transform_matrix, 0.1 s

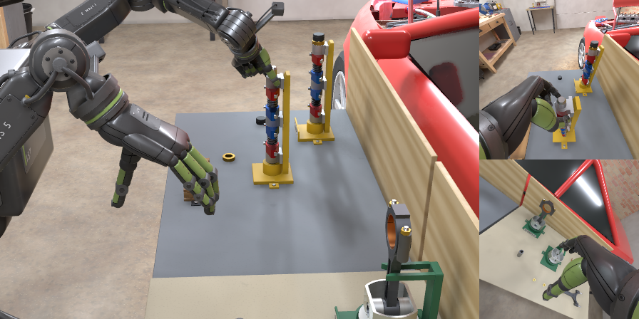R 398 -447 379, 0 0 -100, 100 0 0, 96, tips 15 -12 123, 21 106 124, 4 106 125, -13 107 122, -28 104 102. L 588 300 263, 51 14 -85, 29 -96 1, 27, tips 16 -17 124, 15 -76 126, 6 -43 68, -10 -42 59, -22 -40 54. Base. Camera 486 -1194 816, 1 89 -46, 100 -2 -2
right matrix: 0.000 1.000 -0.003 0.398 1.000 0.000 0.002 -0.447 0.002 -0.003 -1.000 0.379; gripper: 0.096; thumb: 0.015 -0.012 0.123; index: 0.021 0.106 0.124; middle: 0.004 0.106 0.125; ring: -0.013 0.107 0.122; little: -0.028 0.104 0.102
left matrix: 0.811 0.285 0.511 0.588 0.246 -0.958 0.145 0.300 0.531 0.009 -0.847 0.263; gripper: 0.027; thumb: 0.016 -0.017 0.124; index: 0.015 -0.076 0.126; middle: 0.006 -0.043 0.068; ring: -0.010 -0.042 0.059; little: -0.022 -0.040 0.054
base: 0.000 0.000 0.000

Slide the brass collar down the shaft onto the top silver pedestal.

left matrix: 0.811 0.285 0.511 0.585 0.246 -0.958 0.144 0.299 0.531 0.009 -0.847 0.264; thumb: 0.015 -0.017 0.124; index: 0.015 -0.077 0.126; middle: 0.006 -0.043 0.072; ring: -0.010 -0.042 0.063; little: -0.021 -0.040 0.057
